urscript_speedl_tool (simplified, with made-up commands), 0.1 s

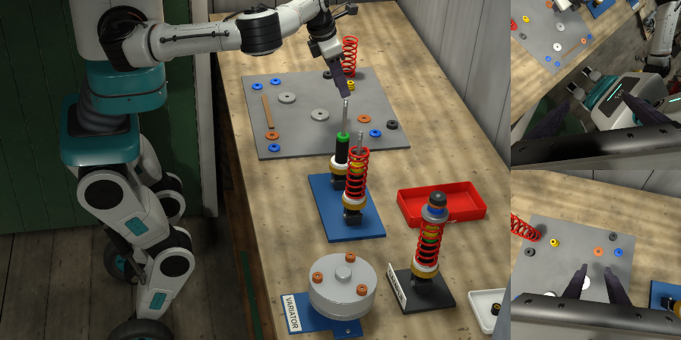R 216 1007 1613, 33 94 6, 19 0 -98, 42. L -125 657 1784, -21 91 -36, -36 -41 -84, 128. Base. Camera 1124, 0 62 78, 100 1 0

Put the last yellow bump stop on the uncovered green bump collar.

right: speedl(in_tool([0.101, -0.209, 0.082, 0.10, -0.01, -0.36]), a=5)
right: rq_move(171)
left: speedl(in_tool([0.000, 0.000, 0.000, 0.00, 0.00, 0.00]), a=5)
left: rq_move(0)
set_base([0.000, 0.000, 0.00])
